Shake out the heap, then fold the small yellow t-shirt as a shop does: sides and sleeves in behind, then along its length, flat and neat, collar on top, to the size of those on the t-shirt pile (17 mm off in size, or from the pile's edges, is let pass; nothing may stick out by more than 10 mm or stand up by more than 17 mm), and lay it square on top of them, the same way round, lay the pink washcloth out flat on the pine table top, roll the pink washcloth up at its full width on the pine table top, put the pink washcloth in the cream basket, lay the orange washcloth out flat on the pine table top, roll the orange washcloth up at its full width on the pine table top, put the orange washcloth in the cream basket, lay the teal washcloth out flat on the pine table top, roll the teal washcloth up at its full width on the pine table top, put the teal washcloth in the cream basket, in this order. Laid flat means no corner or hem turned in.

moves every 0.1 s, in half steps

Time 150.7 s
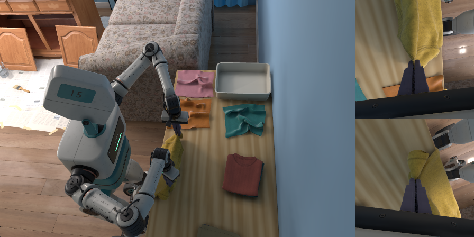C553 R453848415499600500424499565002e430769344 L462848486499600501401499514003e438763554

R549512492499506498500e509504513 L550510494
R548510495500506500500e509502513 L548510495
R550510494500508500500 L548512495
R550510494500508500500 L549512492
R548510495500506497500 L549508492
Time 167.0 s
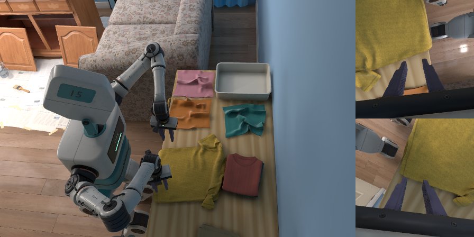C553 R441849408500600500598500519038e421751343 L446850479500600500401500517038e440761551

R492544481500530500500e501506494 L466536487500476500500
R491538484500526500500 L470532489500478500500
R493528487500520500500 L477524492498484501500
R496520491500514500500 L484516494498488501500e506498491
R497510495 L490508497
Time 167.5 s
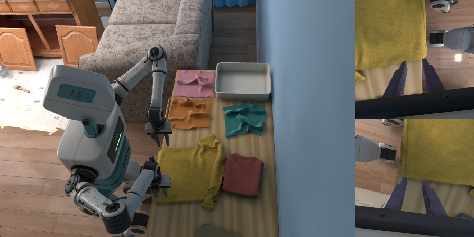C553 R440857404500600500600500499038e421753342 L440857477500600500400500501038e444762547

R499502498500502500500
R500500500
hold
L500502500
R501506502 L503508500
R503514500 L503514500
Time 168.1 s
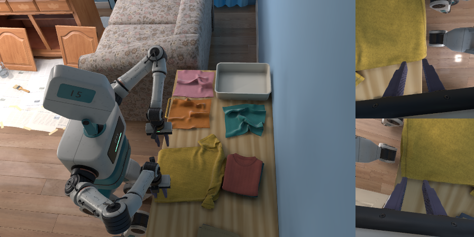C553 R440859405500600500600500499038e422754342 L440859477500600500400500501038e444762547

R503524500 L503522500
R504530499 L503530500
R504534499 L503536500
R506538501e516528501 L504538502502500499500
R503536500e515540494 L503536500
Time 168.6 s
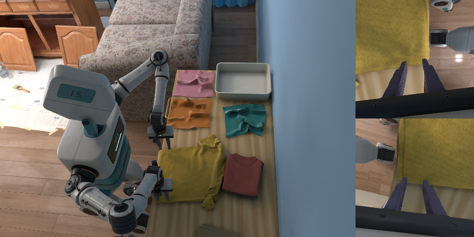C553 R441868405499600500600501499038e425759343 L441868477500600500400500501038e447767545

R503532500e513534493 L501532502
R503524500500500497500 L501524502
R503518500 L503518500
hold
L500502500
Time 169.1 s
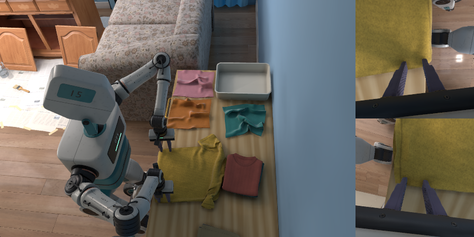C553 R441872405501600500600499499038e428764343 L441873477500600500400500501038e449770543

R500500500
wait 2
R500502500 L500502500
L500504500
R500504500 L500506500
L500506500
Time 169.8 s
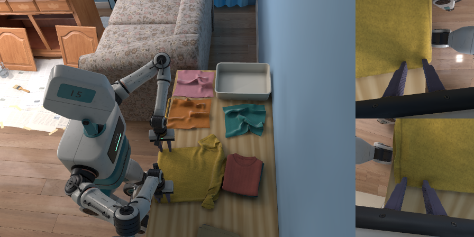C553 R441873405501600500600499499038e428765343 L441873477500600500400500501038e449771543

L500504500
R500502500 L500504500
R500504500 L500504500
R500504500 L500504500
R500504500 L500504500
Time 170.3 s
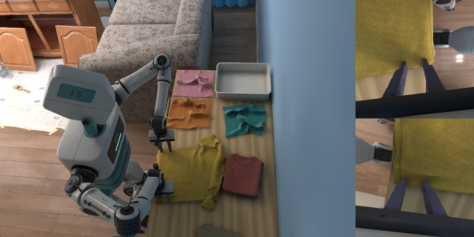C553 R441874405501600500600499499038e428765343 L441874477500600500400500501038e449772543

L500504500
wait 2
R500502500
hold
R500502500 L500506500
R500502500
R500504500
hold
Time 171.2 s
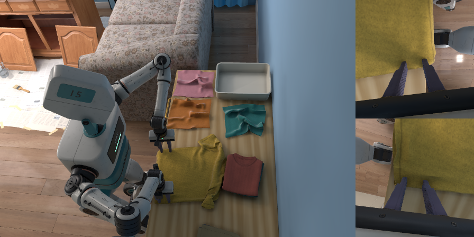C553 R441874405501600500600499499038e428766343 L441874477500600500400500501038e449772543

L500504500
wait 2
R500504500500502500491 L500504500500500500491
hold
L500506500
R500504500500500500491
hold
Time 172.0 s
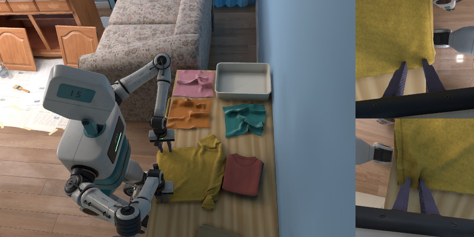C553 R441874405501600500600499498020e428766343 L441874477500600500400500501038e449772543

R500504500500500500491
hold
R502504499500500500495 L500504500500500500491
L500506500
R500504500500500500497 L498506501500500500491
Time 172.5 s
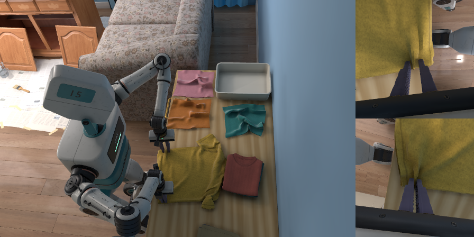C553 R441874405501600500600499499006e428766343 L441874477501600500400501501020e449772543

hold
L501506502501500502495
hold
R500504500500500500497 L501506502500500500497
hold
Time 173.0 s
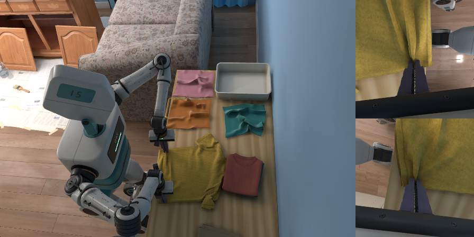C553 R441874405501600500600499499003e428766343 L441874477500600500400500501003e449772543

hold
hold
R500506500
hold
R500504500
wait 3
R500506500
hold
L501508502
hold
hold
R502498499500500503500 L501500502
R503484498500498503500 L504486502501498502500
R506466498 L507468500
R507450500 L509450499
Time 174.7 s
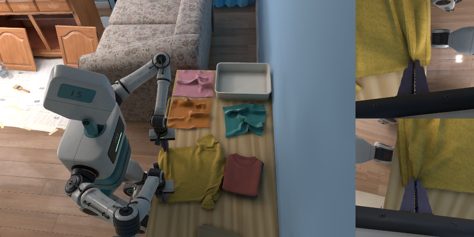C553 R442871404500600500600500500003e427764342 L442871477500600500400500500003e448770544

R507440500 L509440499
R509434499 L509434499502500499500
R510430497499500498500 L509430499500500497500e479460508
R510430497500500497500 L510430497500500497500
R510430500500500497500e474464494 L510430497500500497500
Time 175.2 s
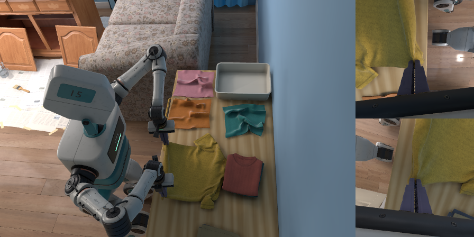C553 R444852404501600500600499500003e420756339 L445853477502600500400502500003e442760548

R510430500499500496500 L512430499
R509428499 L510430500500502497500
R509428499500502497500 L509430499501500494500
R509430499499502496500 L510428497501500494500
R508430497499500496500 L510428497e478470501
